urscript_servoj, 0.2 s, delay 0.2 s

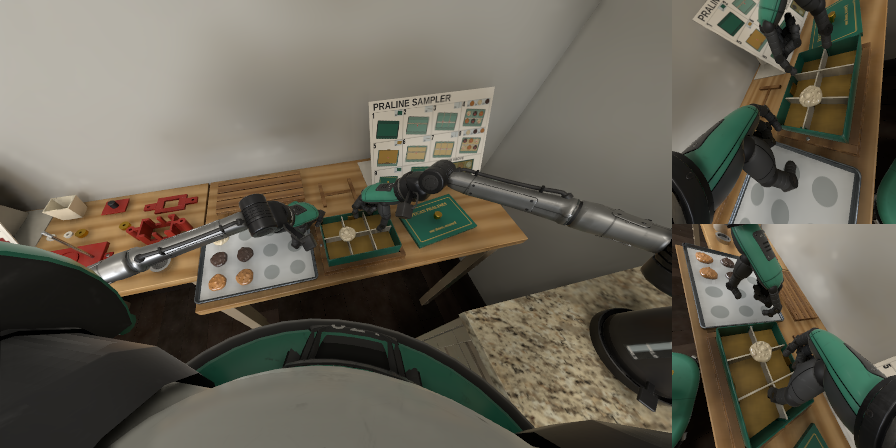R joints 66 42 -90 98 83 -40 -11, 430 -27 112, -10 7 -99, 44 90 1, 38, tips 15 11 125, 15 83 126, 6 44 74, -10 40 66, -21 39 59. L joints 17 53 -50 122 26 -57 34, 381 127 83, 0 0 -100, -89 45 0, 35, tips 15 -13 111, 16 -81 112, 6 -44 74, -10 -40 66, -22 -39 60. Torso joints 423. Base. Head 8 56. Camera 73 11 611, 55 8 -83, 14 -99 0
servoj([1.1453, 0.7346, -1.5709, 1.7051, 1.4563, -0.6938, -0.1932]) # right
rq_move(155) # right
set_thumb([0.015, 0.011, 0.125]) # right
set_index([0.015, 0.083, 0.126]) # right
set_middle([0.006, 0.044, 0.074]) # right
set_ring([-0.010, 0.040, 0.066]) # right
set_little([-0.021, 0.039, 0.059]) # right
servoj([0.2972, 0.9167, -0.8641, 2.1278, 0.4474, -0.9887, 0.5925]) # left
rq_move(163) # left
set_thumb([0.015, -0.013, 0.111]) # left
set_index([0.016, -0.081, 0.112]) # left
set_middle([0.006, -0.044, 0.074]) # left
set_ring([-0.010, -0.040, 0.066]) # left
set_little([-0.022, -0.039, 0.060]) # left
set_torso([0.423])
set_base([0.000, 0.000, 0.0000])
set_head([0.1386, 0.9711])

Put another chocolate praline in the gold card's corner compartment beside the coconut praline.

servoj([1.1399, 0.6952, -1.5814, 1.6989, 1.4364, -0.6774, -0.1475]) # right
set_middle([0.006, 0.043, 0.074]) # right
servoj([0.1297, 1.2986, -0.7662, 2.1896, 0.5842, -0.6837, 0.6166]) # left
set_little([-0.021, -0.039, 0.059]) # left
set_base([0.000, 0.000, 0.0002])
